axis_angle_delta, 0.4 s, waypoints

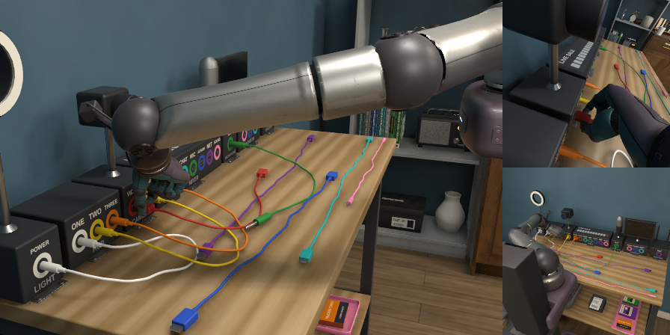R 650 284 849, 39 -8 -92, -6 -100 7, 4, tips 10 35 123, 15 63 126, 7 45 62, -10 43 56, -22 42 51. Base. Camera 184 998 1196, 33 -89 -32, -94 -35 0

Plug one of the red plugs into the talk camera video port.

position: 0.9 0.1 -0.1; rotation: 0.98 -0.16 0.11 3.9; gripper: 0.0; thumb: 0.8 3.0 -1.4; index: 0.7 -3.4 -1.6; middle: 0.0 0.0 0.0; ring: 0.0 0.0 0.0; little: 0.0 0.0 0.0
base: 0.0 0.0 0.0
